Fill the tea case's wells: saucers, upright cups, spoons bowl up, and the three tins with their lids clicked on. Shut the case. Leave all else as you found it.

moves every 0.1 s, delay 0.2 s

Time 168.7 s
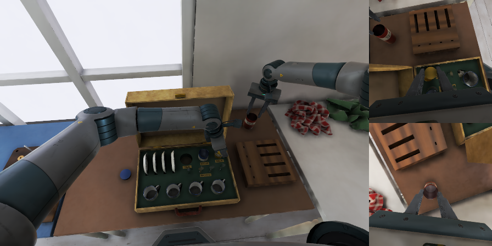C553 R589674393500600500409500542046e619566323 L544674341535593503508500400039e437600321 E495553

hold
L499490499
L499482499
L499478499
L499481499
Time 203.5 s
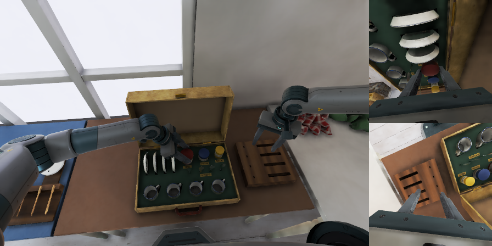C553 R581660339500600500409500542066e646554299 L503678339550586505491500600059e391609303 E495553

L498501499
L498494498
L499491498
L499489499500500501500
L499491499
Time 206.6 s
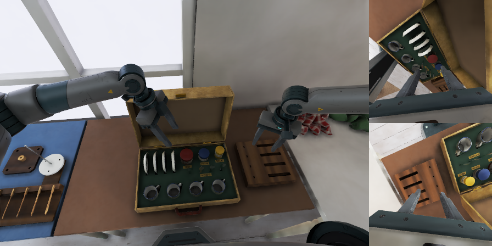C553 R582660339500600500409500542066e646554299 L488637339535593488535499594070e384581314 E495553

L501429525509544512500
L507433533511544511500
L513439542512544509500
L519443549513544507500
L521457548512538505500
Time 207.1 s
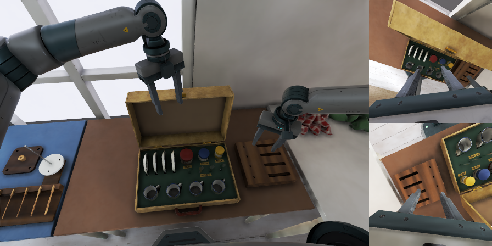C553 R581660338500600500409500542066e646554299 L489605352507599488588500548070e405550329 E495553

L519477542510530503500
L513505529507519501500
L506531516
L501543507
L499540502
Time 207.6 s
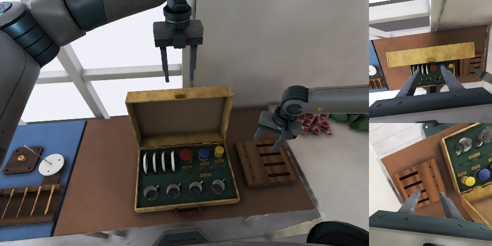C553 R581660338500600500409500542066e645554299 L496598368500600499600500509070e419543333 E495553

L499527500
L499516498
L499508498
hold
hold
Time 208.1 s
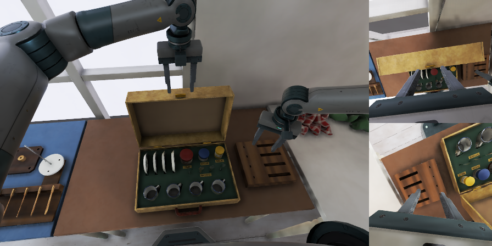C553 R581660338500600500409500542066e646554299 L496609368500600500600500508070e419550333 E495553

L499500499
hold
hold
L500507498501500500490
L499515498
L499520498
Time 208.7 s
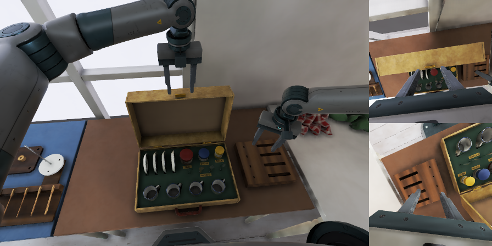C553 R581660338500600500409500542066e646554299 L496611368500600500600500509059e418551333 E495553

L499519499
L499512499
L499506498
hold
hold
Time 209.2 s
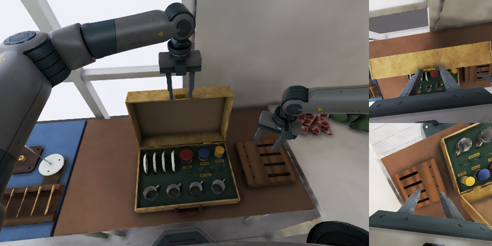C553 R581660338500600500409500542066e646554299 L496618368500600500600500508060e418555332 E495553

L499499499
hold
L499499499500500500460
L499499499500500500460
L499499499500500500460
L500499499500500500490
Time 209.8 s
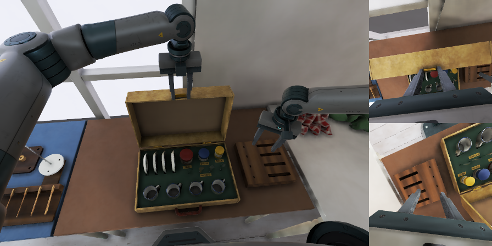C553 R581660338500600500409500542066e646554299 L496618368500600500600500509039e418555333 E495553

L500498492500500500490
L501496481500500500490
L503494463
L505495444
L506498431
L507504424
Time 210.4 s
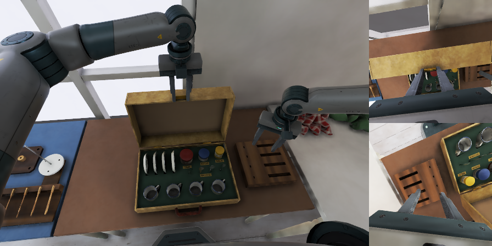C553 R581660338500600500409500542066e646554298 L496617361500600502600500509040e416554332 E495553

L507511423e498510499
L507518424e502513500
L506525426e506519500
L506532428
L506539431
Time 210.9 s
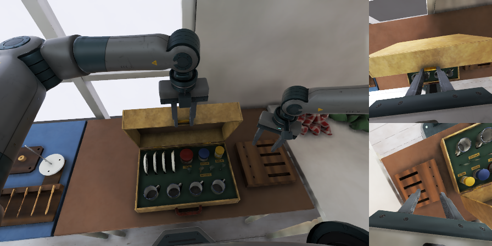C553 R581660339500600500409500542066e646554299 L499619334500600502600500509040e414557332 E495553

L505545435
L505550440
L505555445
L504560451
L504564457
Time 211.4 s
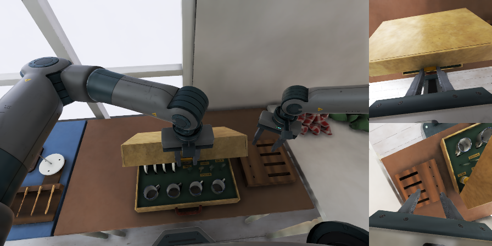C553 R581660339500600500409500542066e646554299 L501637304500600502600500509040e423574331 E495553

L503566464e510552482
L502567470e505549480
L502562477e502541482
L501551485
L500539490
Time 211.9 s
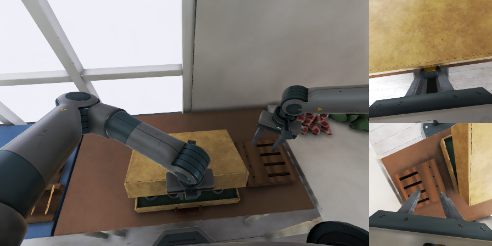C553 R581660339500600500409500542066e646554299 L503665288500600501600500509040e427596324 E495553

L500530494
L500525496
L500523497
L500517498
L500510498
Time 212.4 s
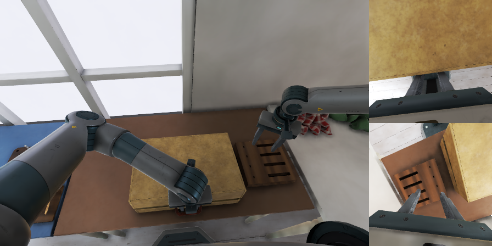C553 R581660339500600500409500542066e646554299 L503681284500600501600500509039e427605319 E495553

hold
hold
L500501499500500499540
L500501499500500499540
L499500499500500500533
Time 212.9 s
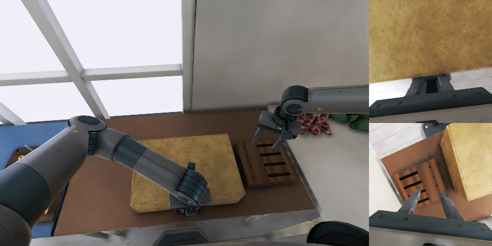C553 R581660339500600500409500542066e646554299 L503684284500600501600500508042e427606318 E495553

hold
hold
hold
L499497498
L499488497e501492505
L499475496e503487508
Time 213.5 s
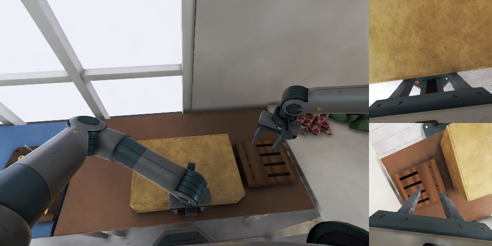C553 R581660339500600500409500542066e646554299 L503684284500600501600500508090e426606318 E495553

L500463494e505482512
L500455494e506480513
L496450499e502474515
L491447509e494467516
L482450526e477459516
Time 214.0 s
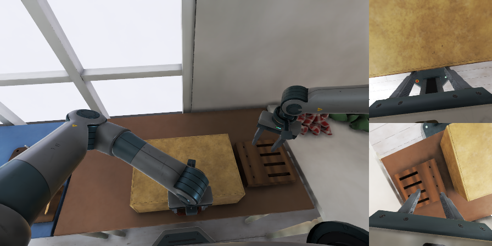C553 R581660339500600500409500542066e646554299 L503672282500600501600500508090e428599322 E495553

L474454541e461453514
L469457550e452451510
L469460551e451454505
L474467543e460461502
L481476532e471472500
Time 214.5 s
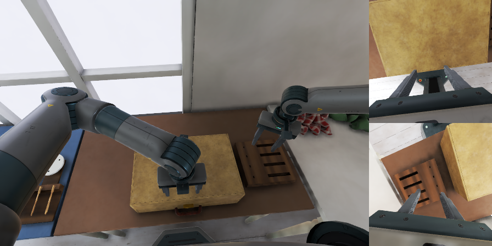C553 R581660339500600500409500542066e646554299 L495651297500600501600500508090e414581327 E495553

L489486518
hold
L498497502500500500500
hold
hold
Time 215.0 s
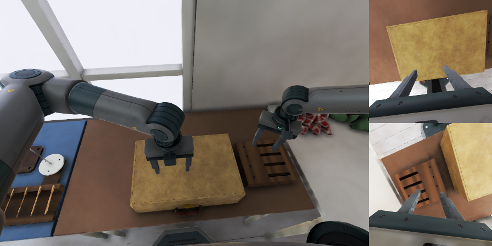C553 R581660339500600500409500542066e646554299 L489644307500600500600500508090e407573327 E495553

hold
hold
hold
hold
hold
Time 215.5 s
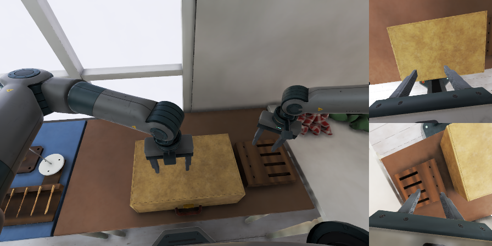C553 R581660339500600500409500542066e646554299 L489643308500600500600500508090e406573327 E495553

hold
hold
hold
hold
hold
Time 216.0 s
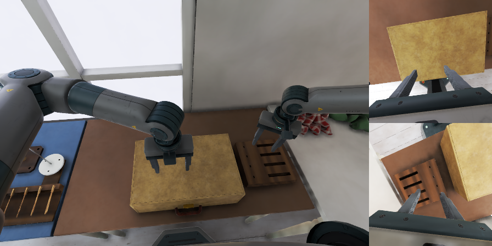C553 R581660339500600500409500542066e646554299 L489643308500600500600500508090e406573327 E495553

done
